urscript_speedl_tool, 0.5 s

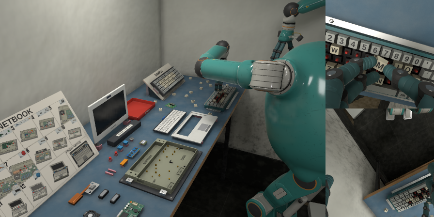R 606 448 1388, 0 100 0, -81 0 -58, 126, tips 0 -75 146, 12 74 147, -12 74 147. L 307 640 1465, -1 100 0, 24 0 97, 6, tips 0 13 145, 12 -12 147, -12 -7 146. Base. Camera 710, -1 46 89, 100 2 0

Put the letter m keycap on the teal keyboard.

speedl(in_tool([0.000, 0.000, 0.000, 0.00, 0.00, 0.00]), a=5) # right
rq_move(0) # right
set_thumb([0.000, 0.000, 0.000]) # right
set_index([0.000, 0.000, 0.000]) # right
set_middle([0.000, 0.000, 0.000]) # right
speedl(in_tool([-0.097, 0.036, 0.030, 0.00, 0.00, -0.40]), a=5) # left
rq_move(255) # left
set_thumb([0.000, 0.000, 0.000]) # left
set_index([0.000, 0.000, 0.000]) # left
set_middle([0.000, 0.000, 0.000]) # left
set_base([0.000, 0.000, 0.000])
